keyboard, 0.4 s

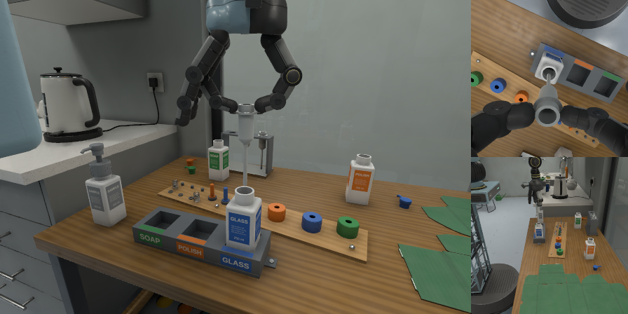R 16 50 380, 0 100 0, -100 0 1, 25, tips 0 -27 158, 30 95 176, 0 21 160, -30 95 177. Base. Camera 339, 0 32 95, 100 0 0

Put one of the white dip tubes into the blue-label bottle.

> f48 i1 x15
